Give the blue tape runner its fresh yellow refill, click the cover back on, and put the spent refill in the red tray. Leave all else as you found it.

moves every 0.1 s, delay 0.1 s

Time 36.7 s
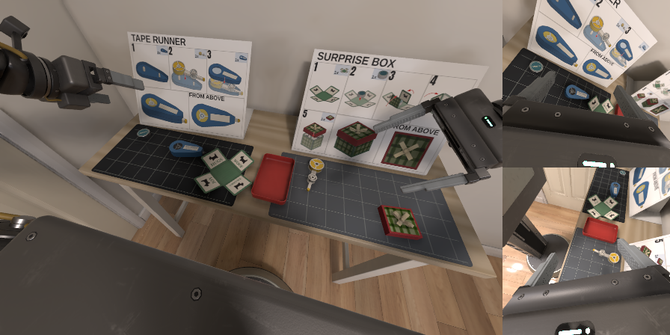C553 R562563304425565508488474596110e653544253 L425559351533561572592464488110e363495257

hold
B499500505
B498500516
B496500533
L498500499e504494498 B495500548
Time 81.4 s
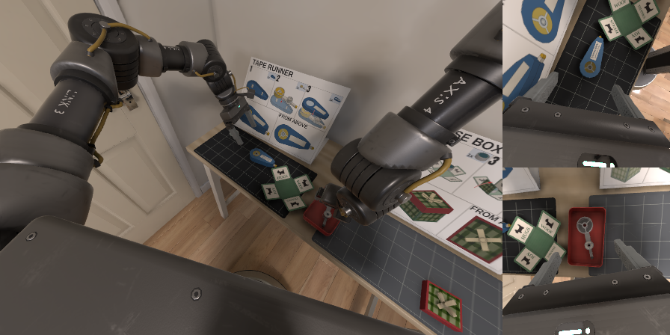C553 R562621307520591537588500452100e569502301 L498622383542588479454500411100e431538348

hold
hold
hold
hold
hold
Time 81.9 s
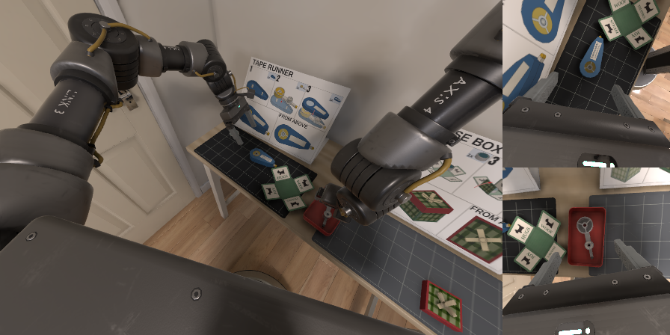C553 R562621307520591537588500452100e569502301 L498622383542588479454500411100e431538348

done
